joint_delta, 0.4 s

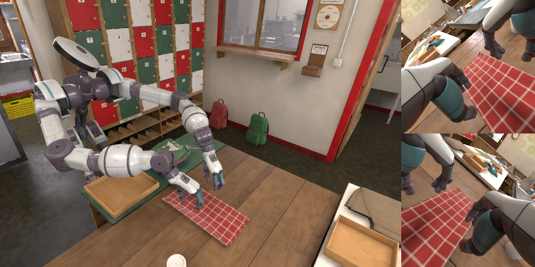R joints 111 18 -75 59 59 -58 26, 1019 -17 104, 3 1 -100, 95 30 3, 48, tips 21 24 153, 30 92 155, 5 93 154. L joints 114 29 -82 64 67 -53 23, 1016 148 104, 3 -1 -100, -96 26 -3, 49, tips 21 -24 153, 30 -93 155, 6 -93 155. Torso joints 346. Base. Camera 1525 -550 902, -56 66 -51, 76 65 2

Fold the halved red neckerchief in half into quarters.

R480466485428506549465499t500500500 L476473488441512544465499t500500500 T499 B500500500
